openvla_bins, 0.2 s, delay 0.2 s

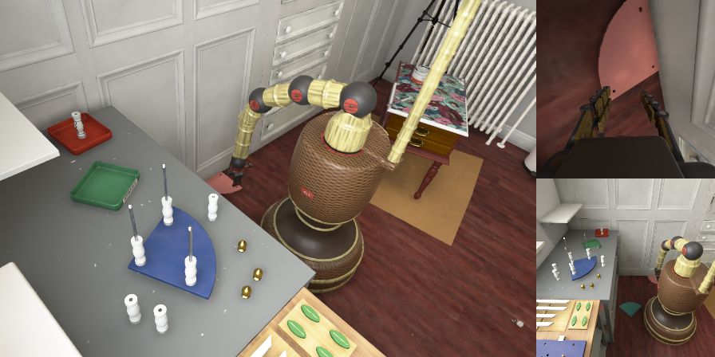R -198 0 2153, -17 32 93, -36 -90 25, 60. Base. Camera 1628, 14 -70 -70

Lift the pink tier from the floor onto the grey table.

133 139 136 122 124 135 116 128 128 128
